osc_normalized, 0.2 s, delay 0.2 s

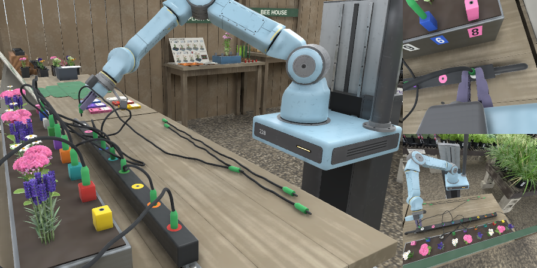R 678 -329 99, 72 1 -69, 1 -100 1, 10. Base. Camera 886 799 352, -47 -83 -30, -87 49 0

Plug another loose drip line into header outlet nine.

[0.002, 0.005, -0.068, 0.003, 0.006, -0.007, 0.99, 0.000, 0.000, 0.000]
